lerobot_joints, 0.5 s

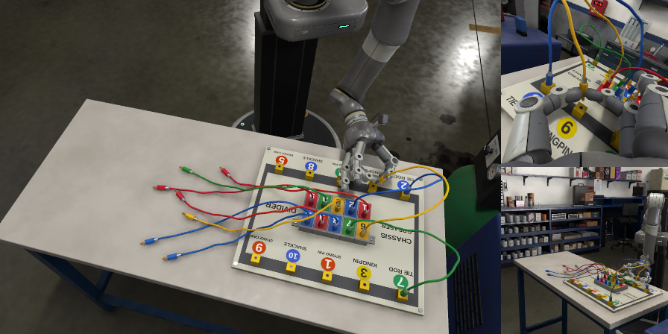R joints -12 62 -3 132 153 114 -139, 636 47 69, 99 0 -16, 4 -96 28, 4, tips 0 -16 158, 30 94 176, 0 11 161, -30 95 176. Torso joints 811. Base. Camera 1084 -405 919, -55 12 -83, 22 98 0
{"j1.pos": -12.3, "j2.pos": 61.7, "j3.pos": -2.8, "j4.pos": 131.7, "j5.pos": 153.0, "j6.pos": 114.2, "j7.pos": -139.1, "grip.pos": 2, "thumb_x.pos": 0.0, "thumb_y.pos": -15.8, "thumb_z.pos": 158.3, "index_x.pos": 30.3, "index_y.pos": 94.5, "index_z.pos": 176.3, "middle_x.pos": 0.0, "middle_y.pos": 11.2, "middle_z.pos": 161.0, "ring_x.pos": -30.3, "ring_y.pos": 95.0, "ring_z.pos": 176.2, "t1.pos": 811.2, "forward.pos": 0.0, "left.pos": 0.0, "turn_left.pos": 0.0}

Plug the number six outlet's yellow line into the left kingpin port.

{"j1.pos": -12.2, "j2.pos": 61.0, "j3.pos": -2.4, "j4.pos": 131.7, "j5.pos": 153.5, "j6.pos": 113.3, "j7.pos": -139.1, "grip.pos": 0, "thumb_x.pos": 0.0, "thumb_y.pos": 1.3, "thumb_z.pos": 146.2, "index_x.pos": 30.3, "index_y.pos": 94.4, "index_z.pos": 176.4, "middle_x.pos": 0.0, "middle_y.pos": -13.3, "middle_z.pos": 144.4, "ring_x.pos": -30.3, "ring_y.pos": 95.6, "ring_z.pos": 175.4, "t1.pos": 811.2, "forward.pos": 0.0, "left.pos": 0.0, "turn_left.pos": 0.0}
